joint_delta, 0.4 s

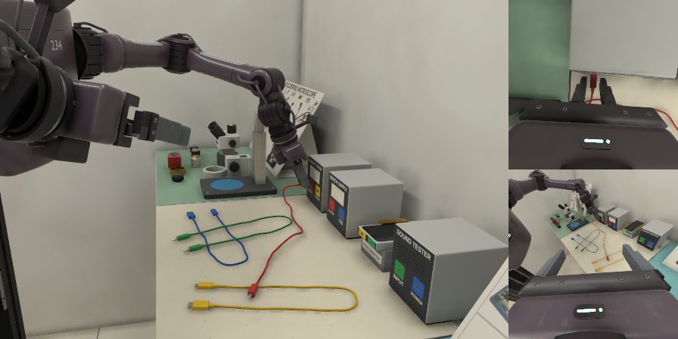R joints -29 73 54 118 -66 53 -120, 396 -257 338, 20 92 -34, 97 -24 -7, 110. L joints 87 66 -99 91 -60 -18 -48, 575 404 61, 39 13 -91, 34 -94 0, 24. Torso joints 676. Base. Camera 590 -699 433, -13 95 -30, 99 13 0

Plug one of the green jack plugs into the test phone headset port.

R500500500500500500500500 L506506504513487498507499 B500500500
